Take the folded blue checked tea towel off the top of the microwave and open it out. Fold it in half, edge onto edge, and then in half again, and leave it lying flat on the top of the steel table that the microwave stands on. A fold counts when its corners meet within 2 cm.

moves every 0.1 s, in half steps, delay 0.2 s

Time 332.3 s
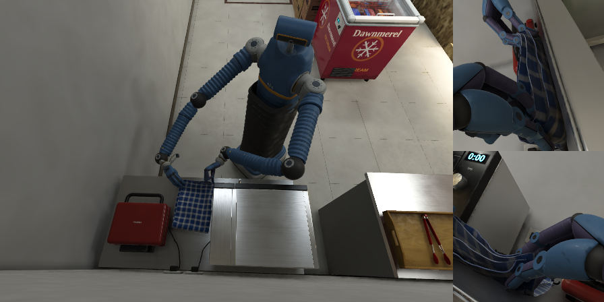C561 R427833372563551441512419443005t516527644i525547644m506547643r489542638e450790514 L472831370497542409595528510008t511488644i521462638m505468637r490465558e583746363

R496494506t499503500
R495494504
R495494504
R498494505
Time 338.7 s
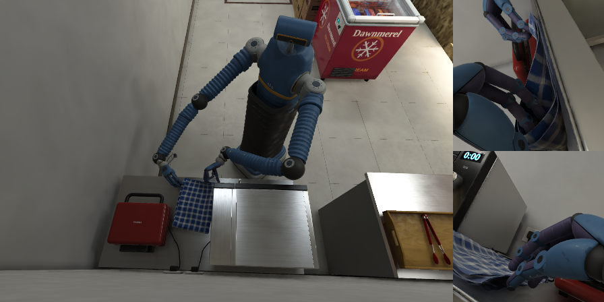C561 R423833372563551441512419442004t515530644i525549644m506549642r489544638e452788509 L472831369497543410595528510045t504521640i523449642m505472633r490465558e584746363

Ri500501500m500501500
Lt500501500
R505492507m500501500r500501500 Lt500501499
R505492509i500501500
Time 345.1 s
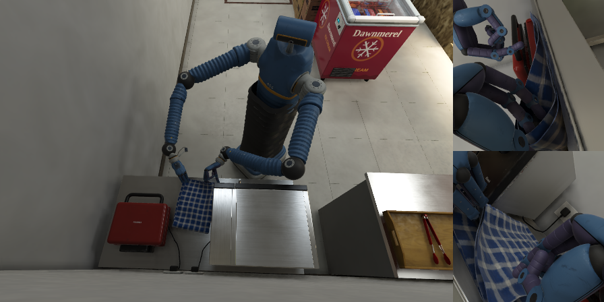C561 R436829375525589462542455421000t522547590i515544643m506534580r491531570e432758528 L472831369497543410595528510044t504520640i523449642m505472633r490465558e584746363

R501512504
hold
Lt500501500
hold
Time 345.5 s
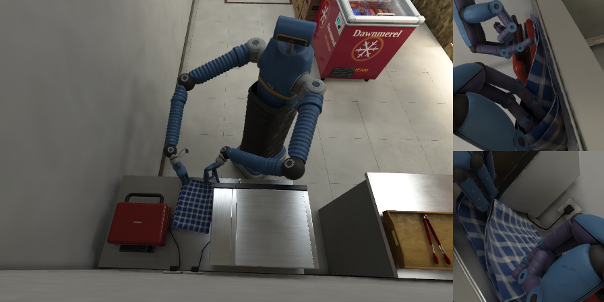C561 R436833376525589462541455421000t522547590i515542642m506534580r491531570e432762528 L472831369497543410595528510044t504520640i523449642m505472633r490465558e584747363

hold
Lt500499500
hold
R499496503
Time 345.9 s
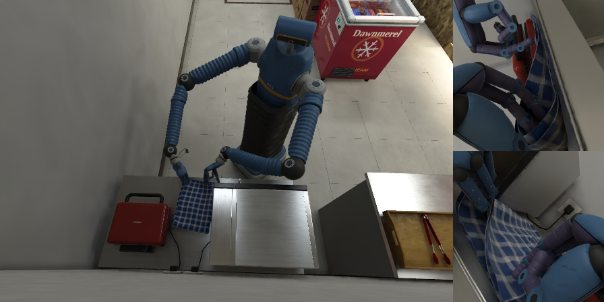C561 R436833376525589462541455421000t522547590i515542642m506534580r491531570e432762528 L472831369497543410595528510045t504521640i523449642m505472633r490465558e584746363

Lt500501500
hold
R501496504
Lt500499500
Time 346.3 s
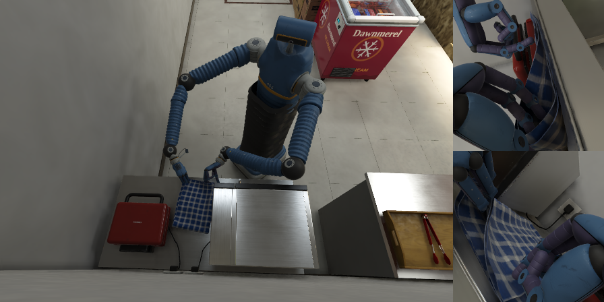C561 R436833376525589462541455421000t522547590i515542642m506534580r491531570e432762528 L472831369497543410595528510044t504520640i523449642m505472633r490465558e584747363

R500498504
R501502502
R501504502 Lt500501500
R501504504
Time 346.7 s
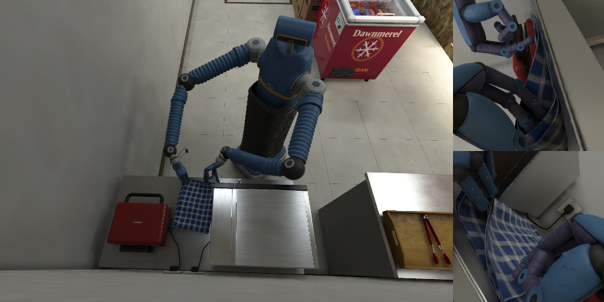C561 R436833376525589462541455421000t522547590i515542642m506534580r491531570e432762528 L472831369497543410595528510044t504520640i523449642m505472633r490465558e584747363

R501504504
R501504502 Lt500499500
R501504502
R501504504
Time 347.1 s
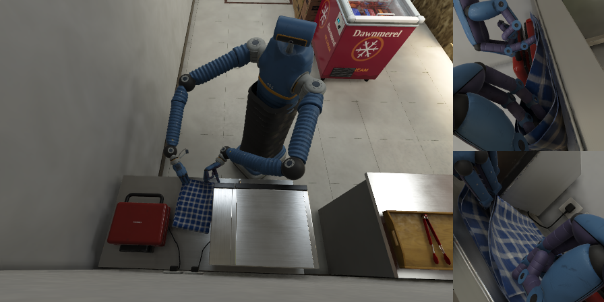C561 R436835376525589462542455421000t522547590i515542642m506534580r491531570e433763528 L472831369497543410595528510045t504521640i523449642m505472633r490465558e584747363

R501504504 Lt500501500
R501506504
R501496504
Lt500499500
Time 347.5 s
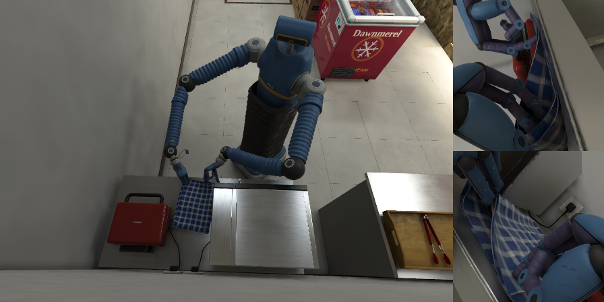C561 R436836376525589462541455421000t522547590i515542642m506534580r491531570e433764528 L472831369497543410595528510044t504519640i523449642m505472633r490465558e584746363

hold
hold
R501496502 Lt500501500
hold
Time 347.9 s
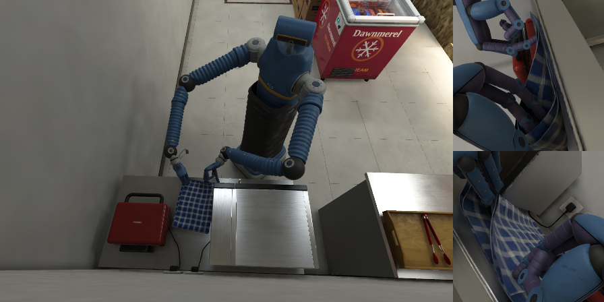C561 R436836376525589462541455421000t522547590i515542642m506534580r491531570e433764528 L472831369497543410595528510044t504520640i523449642m505472633r490465558e584747363

R499496503
R494496502i500500501 Lt500499500
R490496502
R488498502
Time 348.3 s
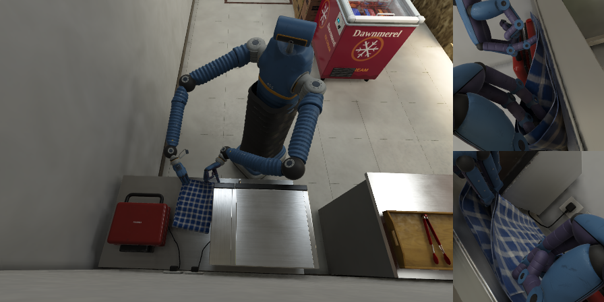C561 R436836376525589462541455421000t522547590i515542642m506534580r491531570e433764528 L472831369497543410595528510045t504521640i523449642m505472633r490465558e584747363

R488498502 Lt500501500
R488498502i500500499
R488498502
R490498502i500499499 Lt500499500
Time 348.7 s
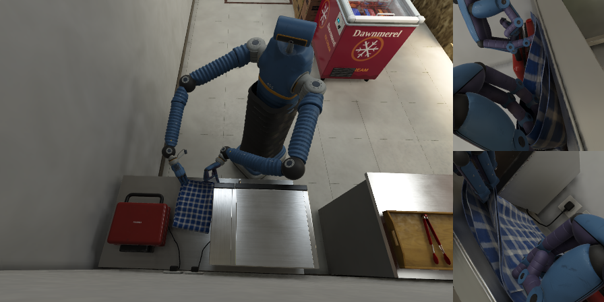C561 R433836376525589462541455421000t522547590i515543643m506534580r491531570e433764527 L472831369497543410595528510044t504520640i523449642m505472633r490465558e584747363

R492496501i500498499
hold
Lt500501500
hold
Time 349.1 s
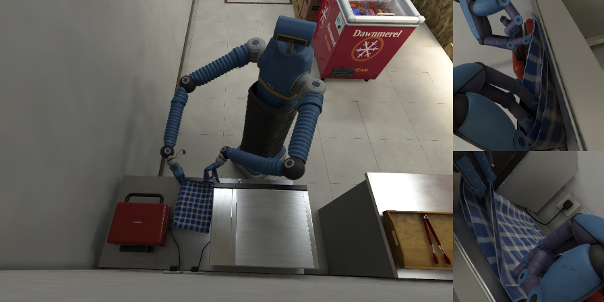C561 R431836375525589462541455421000t522547590i515543642m506534580r491531570e434765526 L472831369497543410595528510044t504520640i523449642m505472633r490465558e584747363

hold
Lt500499500i499507496
hold
Ri500498500
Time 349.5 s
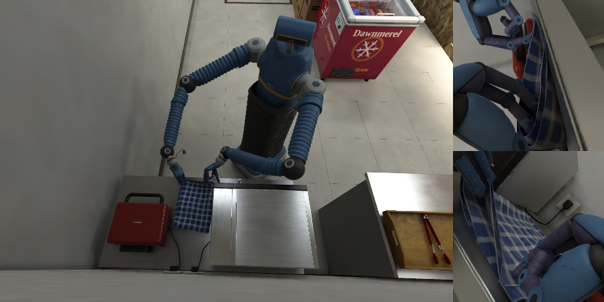C561 R431836375525589462541455421000t522547590i515542642m506534580r491531570e434765526 L472831369497543410595528510045t504521640i523449642m505472633r490465558e584747363

Lt500501500
hold
hold
Lt500499500
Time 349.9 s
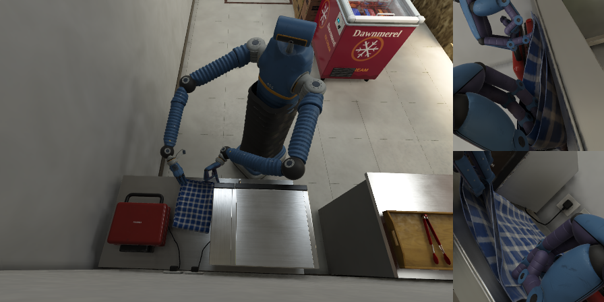C561 R431836375525589462541455421000t522547590i515542643m506534580r491531570e434765526 L472831369497543410595528510041t504520640i522456638m505472633r490465558e584747363

hold
Ri500499499
Lt500501500
hold
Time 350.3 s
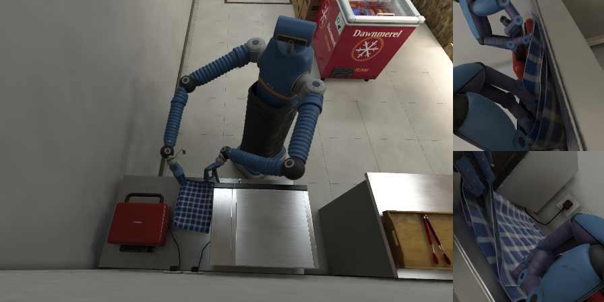C561 R431836375525589462541455421000t522547590i515542643m506534580r491531570e434765526 L472831369497543410595528510041t504520640i522456638m505472633r490465558e584747363

Ri500498499
Lt500499500
R500500504
hold
